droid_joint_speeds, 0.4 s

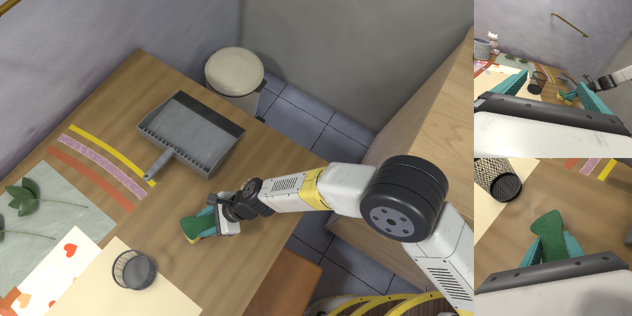R joints 19 54 0 95 76 16 62, 741 -252 28, 51 24 -83, 44 -90 0, 46. L joints 19 39 -2 134 118 78 11, 614 102 247, 76 -65 -7, -63 -75 20, 110. Camera 622 -63 1026, 8 -39 -92, -95 -31 4

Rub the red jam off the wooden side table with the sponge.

[0.01, 0.00, 0.03, 0.02, 0.03, -0.03, -0.04, 0.61, 0.00, 0.00, 0.00, 0.00, 0.00, 0.00, 0.00, 0.00]
